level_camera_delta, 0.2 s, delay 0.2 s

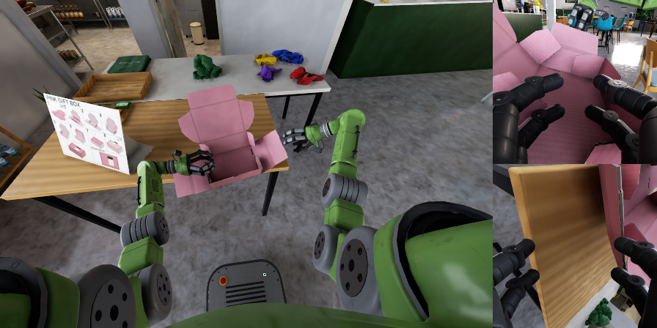R 211 572 542, -72 67 18, -70 -69 -18, 80, tips 18 -48 147, 18 48 146, -18 48 147, -18 -48 146. L -160 587 448, 97 7 24, 24 -2 -97, 29, tips 19 26 146, 18 -20 146, -18 -18 146, -18 19 146. Base. Camera 1473, 0 81 59, 100 0 0

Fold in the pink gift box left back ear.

R499500500501501499500t500500500i500500501m500500500r500500500 L500502498501500500499t500500500i500500500m500499500r500501500 B500500500
